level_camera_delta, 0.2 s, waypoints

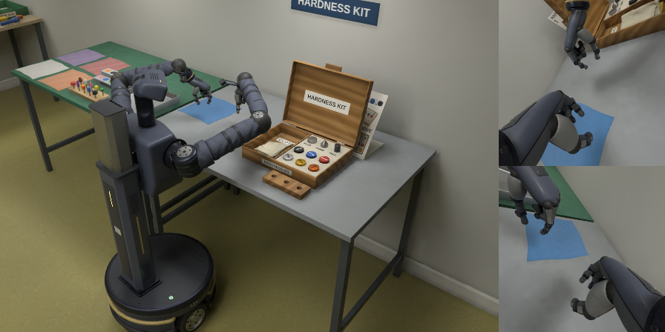R -68 1016 2077, -11 99 -1, -4 1 100, 20, tips 15 22 124, 15 71 126, 7 44 74, -10 40 66, -21 39 60. L -245 1014 2152, 1 100 3, -99 1 -12, 20, tips 15 -22 124, 15 -72 125, 6 -44 74, -10 -41 66, -21 -39 60. Base. Camera 1123, -1 55 84, 100 1 0

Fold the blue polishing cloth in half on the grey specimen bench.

R485506525501514499501t500500500i500500500r500500500l500500500 L485507539498487500499t500500500i500500500m500500500r500500500l500500500 B500500500
